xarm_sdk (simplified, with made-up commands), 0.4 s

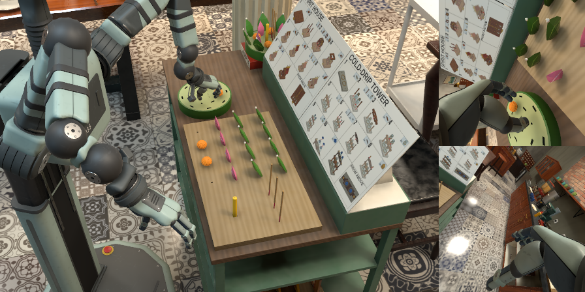R 443 -330 438, 0 0 -100, 100 0 0, 81, tips 13 -10 103, 18 89 104, 3 90 105, -11 90 102. L 295 501 123, -21 27 -94, -82 -57 2, 44, tips 13 -11 104, 20 -67 105, 6 -68 105, -8 -34 55. Base. Camera 695 -876 1214, -19 71 -68, 97 24 -2
right.set_servo_cartesian([442.6, -329.9, 438.5, -179.9, 0.1, 90.0])
right.set_gripper_position(850)
right.move_thumb(12.5, -10.3, 103.3)
right.move_index(17.8, 89.0, 104.3)
right.move_middle(3.3, 89.6, 105.3)
right.move_ring(-10.5, 89.9, 102.2)
left.set_servo_cartesian([295.4, 501.3, 122.5, 178.8, 20.2, -55.4])
left.set_gripper_position(459)
left.move_thumb(12.5, -11.3, 104.1)
left.move_index(20.0, -67.3, 105.2)
left.move_middle(5.5, -67.7, 105.1)
left.move_ring(-8.2, -33.8, 55.1)
base.move(0.0, 0.0, 0.0)

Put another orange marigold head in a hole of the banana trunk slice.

right.set_servo_cartesian([443.7, -330.3, 438.3, -179.9, 0.0, 90.0])
left.set_servo_cartesian([323.8, 424.4, 121.2, 179.2, 20.1, -38.0])
left.set_gripper_position(461)
left.move_thumb(12.6, -12.0, 104.1)
left.move_index(20.0, -67.5, 105.3)
left.move_ring(-8.2, -33.8, 55.2)
base.move(0.0, -0.1, 0.0)
